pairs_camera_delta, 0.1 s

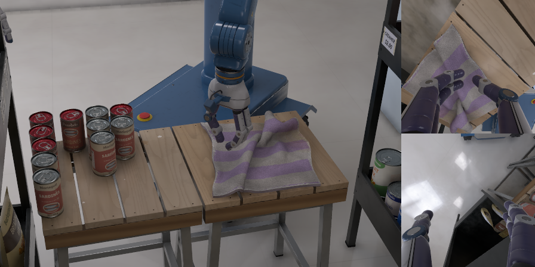R -523 -248 1612, -1 84 55, 83 32 -47, 126, tips 0 -75 146, 12 74 147, -12 74 147. L 56 12 1444, -2 84 54, -80 -34 50, 14, tips 0 16 145, 12 -15 146, -12 -16 147. Camera 1358, 1 -84 -54

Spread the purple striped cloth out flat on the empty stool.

R: position x=+0 y=+0 z=+0 rotation rx=-0.2 ry=+0.0 rz=+0.1 | L: position x=+11 y=-38 z=+38 rotation rx=+0.4 ry=+9.7 rz=+5.5 thumb thumb_x=+0 thumb_y=+0 thumb_z=+0 index index_x=+0 index_y=-1 index_z=+1 middle middle_x=+0 middle_y=+0 middle_z=+0
